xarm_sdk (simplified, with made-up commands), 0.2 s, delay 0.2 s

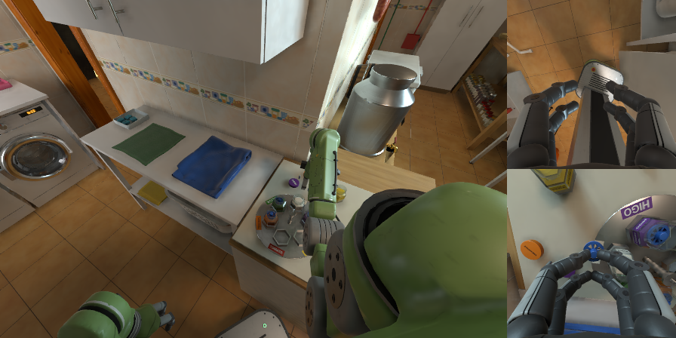R 443 -469 111, 2 -1 -100, -68 73 -2, 7, tips 18 -7 146, 18 15 146, -18 5 145, -18 -6 145. L 243 188 98, 0 0 -100, 36 -93 0, 40, tips 18 28 147, 18 -28 146, -18 -28 146, -18 28 147. Base. Camera 103 -36 761, 61 -30 -74, -45 -89 0
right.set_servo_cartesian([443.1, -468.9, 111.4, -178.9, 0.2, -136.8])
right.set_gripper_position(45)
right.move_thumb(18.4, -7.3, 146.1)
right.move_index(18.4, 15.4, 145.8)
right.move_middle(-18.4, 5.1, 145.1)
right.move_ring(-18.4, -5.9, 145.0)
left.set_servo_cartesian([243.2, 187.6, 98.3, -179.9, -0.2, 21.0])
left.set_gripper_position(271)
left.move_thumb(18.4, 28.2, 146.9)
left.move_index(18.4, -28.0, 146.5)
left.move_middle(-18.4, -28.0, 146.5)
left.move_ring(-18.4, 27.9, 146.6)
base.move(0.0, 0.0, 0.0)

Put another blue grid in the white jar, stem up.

right.set_servo_cartesian([429.7, -396.4, 129.0, -179.9, 0.2, -127.2])
right.set_gripper_position(0)
right.move_thumb(18.4, 2.6, 141.2)
right.move_index(18.4, -0.9, 139.2)
right.move_middle(-18.4, -8.8, 138.0)
right.move_ring(-18.4, 7.8, 138.2)
left.set_servo_cartesian([243.0, 187.8, 98.5, -180.0, -0.2, 21.0])
left.set_gripper_position(268)
left.move_index(18.4, -27.6, 146.7)
left.move_middle(-18.4, -27.6, 146.7)
left.move_ring(-18.4, 28.2, 146.7)
base.move(-0.1, -0.1, 0.0)
